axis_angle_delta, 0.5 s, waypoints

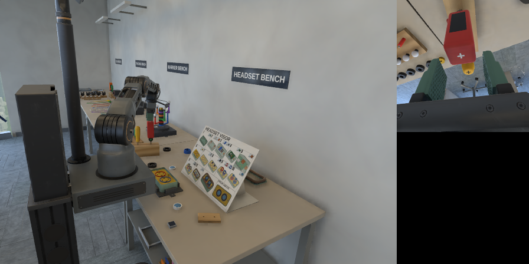R 380 526 252, -11 3 -99, -26 -96 0, 54. Base. Camera -114 -869 610, 50 81 -29, 86 -51 5

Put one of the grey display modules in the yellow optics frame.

position: 0.0 0.0 1.1; rotation: -0.16 -0.36 0.92 0.6
base: 0.0 0.0 0.0
